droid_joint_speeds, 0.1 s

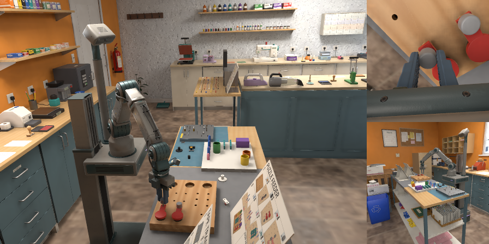R joints 59 41 5 88 -4 51 -107, 378 -476 89, -1 0 -100, 81 -58 0, 24. Torso joints 532. Base. Camera 593 -1512 814, -10 94 -34, 99 9 -4

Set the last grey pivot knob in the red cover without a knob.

[0.01, 0.02, 0.00, 0.02, 0.00, -0.04, -0.01, 0.87, 0.000, 0.000, 0.000, 0.00]
